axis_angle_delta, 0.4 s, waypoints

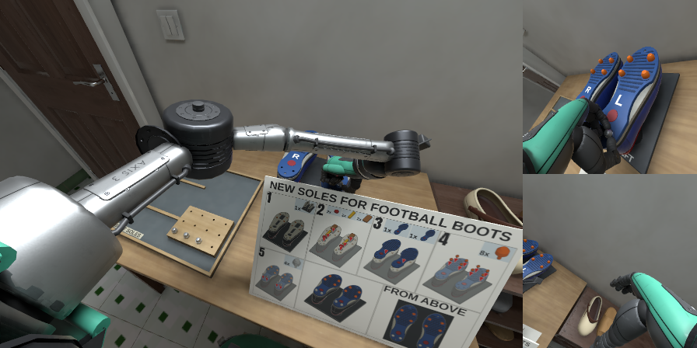R 480 -335 551, 0 0 -100, 100 0 0, 96, tips 15 -12 123, 21 106 124, 4 106 125, -13 107 122, -28 104 102. L 537 -28 133, 0 -1 -100, -67 -74 0, 5, tips 17 -32 107, 18 -60 108, 6 -43 74, -10 -40 66, -21 -39 60. Base. Head 20 39. Camera 128 29 554, 66 27 -71, 34 -94 -4

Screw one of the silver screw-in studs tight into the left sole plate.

right position: 0.0 0.0 0.0
left position: 0.1 0.0 -0.2; rotation: 0.00 0.00 -1.00 37.1; gripper: 0.0; thumb: 0.1 -1.0 -0.5; index: 0.2 1.1 -0.6; middle: 0.0 0.0 -0.3; ring: 0.0 0.0 -0.3; little: 0.1 0.0 -0.3
base: 0.0 0.0 0.0
